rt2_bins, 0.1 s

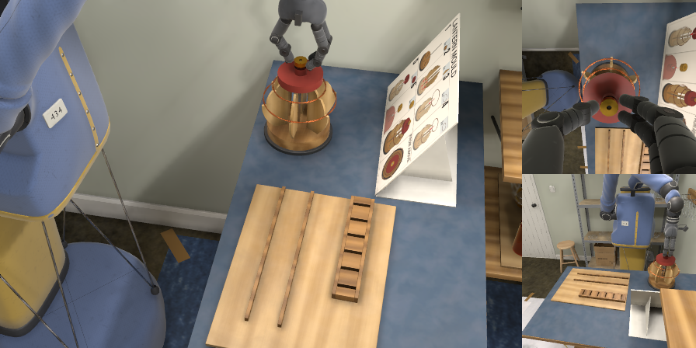R 640 282 245, 0 0 -100, 100 2 0, 32, tips 0 -28 177, 15 26 178, -15 27 178. Base. Camera 962 -1165 1353, -20 67 -71, 96 27 -1

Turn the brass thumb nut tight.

0 128 128 128 128 128 128 202 128 128 128 128 128 128 128 128 128 128 128 128
